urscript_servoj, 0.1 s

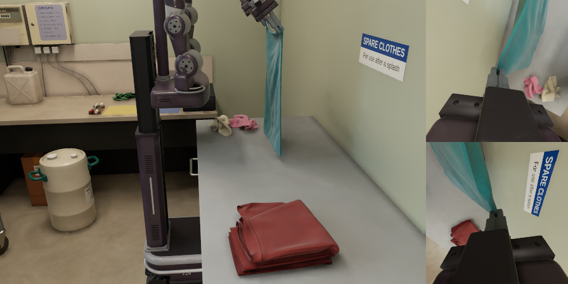R joints 12 -15 -2 115 -1 42 -101, 414 -270 1372, 62 -15 -77, 78 3 62, 4. L joints -22 -1 -19 120 1 41 -69, 420 38 1371, 58 -25 -77, -81 -7 -58, 5. Torso joints 813. Base. Camera 59 -1765 1534, 6 92 -38, 100 -7 -2
servoj([0.2171, -0.2568, -0.0309, 2.0103, -0.0161, 0.7282, -1.7570]) # right
rq_move(243) # right
servoj([-0.3897, -0.0167, -0.3321, 2.0896, 0.0194, 0.7139, -1.2051]) # left
rq_move(242) # left
set_torso([0.813])
set_base([0.000, 0.000, 0.0000])

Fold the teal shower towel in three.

servoj([0.2172, -0.2594, -0.0306, 2.0129, -0.0161, 0.7242, -1.7572]) # right
rq_move(255) # right
servoj([-0.3900, -0.0177, -0.3322, 2.0905, 0.0182, 0.7132, -1.2041]) # left
rq_move(238) # left
